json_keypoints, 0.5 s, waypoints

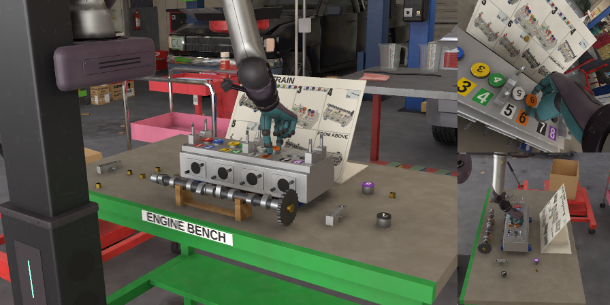R 461 -190 125, 0 0 -100, 100 0 0, 16, tips 15 25 124, 15 67 125, 7 45 63, -10 43 56, -22 42 51. Base. Camera -714 -904 499, 78 57 -27, 58 -81 -3
{"arm": {"points": [461.3, -190.0, 245.0, 443.1, -189.6, 125.0, 479.5, -189.6, 125.0], "thumb": [14.9, 24.5, 124.4], "index": [15.2, 67.1, 125.4], "middle": [6.6, 44.7, 63.1], "ring": [-9.8, 42.6, 55.7], "little": [-22.0, 42.0, 50.5]}, "base": [0.0, 0.0, 0.000]}

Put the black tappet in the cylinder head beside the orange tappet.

{"arm": {"points": [461.0, -190.4, 245.4, 430.1, -190.0, 125.4, 491.8, -190.1, 125.4], "thumb": [14.8, 7.7, 124.4], "index": [15.2, 86.0, 125.3], "middle": [6.6, 44.2, 70.6], "ring": [-9.8, 40.9, 61.3], "little": [-21.5, 39.9, 55.1]}, "base": [-0.1, 0.0, 0.000]}
